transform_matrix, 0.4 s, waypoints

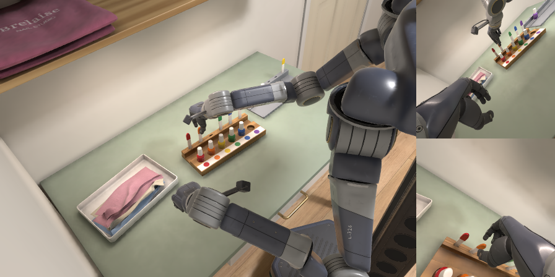R 602 32 111, 12 -4 -99, 89 -43 12, 12, tips 15 28 125, 15 66 125, 7 44 73, -10 41 65, -21 39 59. L 394 349 158, 8 -4 -100, -86 50 -9, 21, tips 15 -28 124, 23 -65 125, 6 -65 125, -10 -40 66, -21 -39 59. Base. Camera 64 702 895, 43 -57 -70, -84 -53 -8
right matrix: 0.434 0.893 0.116 0.602 0.901 -0.432 -0.041 0.032 0.014 0.123 -0.992 0.111; gripper: 0.012; thumb: 0.015 0.028 0.125; index: 0.015 0.066 0.125; middle: 0.007 0.044 0.073; ring: -0.010 0.041 0.065; little: -0.021 0.039 0.059
left matrix: -0.499 -0.863 0.077 0.394 -0.867 0.497 -0.040 0.349 -0.003 -0.087 -0.996 0.158; gripper: 0.021; thumb: 0.015 -0.028 0.124; index: 0.023 -0.065 0.125; middle: 0.006 -0.065 0.125; ring: -0.010 -0.040 0.066; little: -0.021 -0.039 0.059
base: 0.000 0.000 0.000

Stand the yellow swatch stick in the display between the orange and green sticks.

right matrix: 0.434 0.893 0.116 0.602 0.901 -0.433 -0.041 0.032 0.014 0.122 -0.992 0.139; index: 0.014 0.067 0.125; ring: -0.010 0.041 0.066
left gripper: 0.022; index: 0.024 -0.066 0.125
